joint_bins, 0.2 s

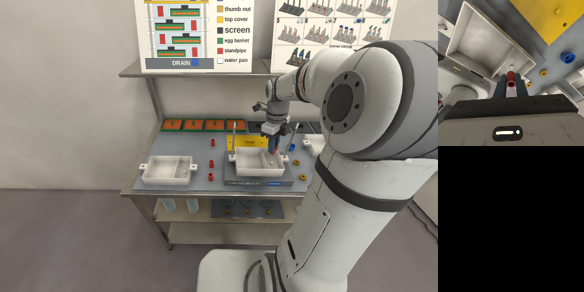R joints 3 6 111 -7 70 -45, 459 -45 142, -13 -11 -99, 71 -70 -1, 18. Torso joints 386. Base. Head 1 43. Camera 6 152 572, 73 2 -68, 2 -100 0

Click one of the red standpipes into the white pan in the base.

130 131 138 125 114 124 0 128 128 128 128 128 128
